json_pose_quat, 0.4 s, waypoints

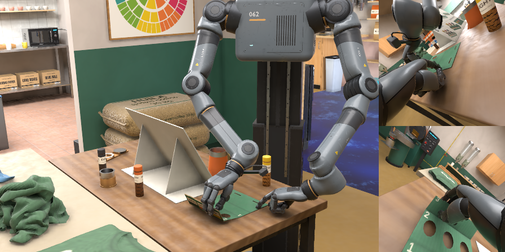R 538 -108 834, 27 -17 -95, 80 -51 32, 6, tips 17 46 121, 26 72 124, 6 65 124, -13 40 64. L 436 69 789, 1 -33 -94, -3 94 -33, 0, tips 35 -77 95, 30 -111 121, 6 -40 65, -13 -37 59. Base. Camera 1749 239 1459, -91 -32 -26, -32 95 -3
{"right": {"position": [0.538, -0.108, 0.834], "rotation": [0.140, 0.864, 0.477, 0.077], "gripper": 0.006, "thumb": [0.017, 0.046, 0.121], "index": [0.026, 0.072, 0.124], "middle": [0.006, 0.065, 0.124], "ring": [-0.013, 0.040, 0.064]}, "left": {"position": [0.436, 0.069, 0.789], "rotation": [0.003, -0.014, 0.986, -0.167], "gripper": 0.000, "thumb": [0.035, -0.077, 0.095], "index": [0.030, -0.111, 0.121], "middle": [0.006, -0.040, 0.065], "ring": [-0.013, -0.037, 0.059]}, "base": [0.000, 0.000, 0.000]}

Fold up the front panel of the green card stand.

{"right": {"position": [0.540, -0.107, 0.830], "rotation": [0.139, 0.865, 0.477, 0.074], "gripper": 0.000, "thumb": [0.019, 0.056, 0.116], "index": [0.025, 0.064, 0.123], "middle": [0.006, 0.059, 0.121], "ring": [-0.013, 0.040, 0.060]}, "left": {"position": [0.437, 0.074, 0.773], "rotation": [0.005, -0.021, 0.991, -0.132], "thumb": [0.035, -0.077, 0.094], "index": [0.026, -0.083, 0.126], "middle": [0.006, -0.040, 0.066]}}
